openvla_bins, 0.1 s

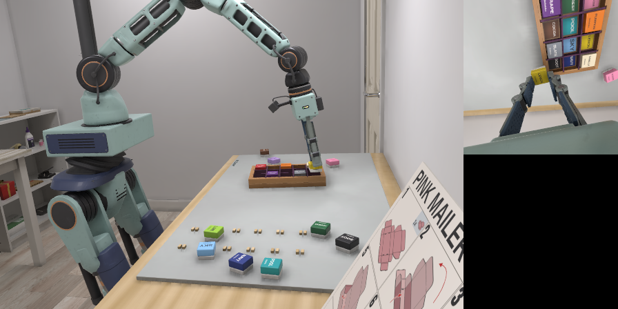R 237 7 1127, 26 94 21, 4 -23 97, 33. Base. Camera 401, -8 -97 -24

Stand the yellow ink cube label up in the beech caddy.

125 124 148 128 132 128 47 128 128 128
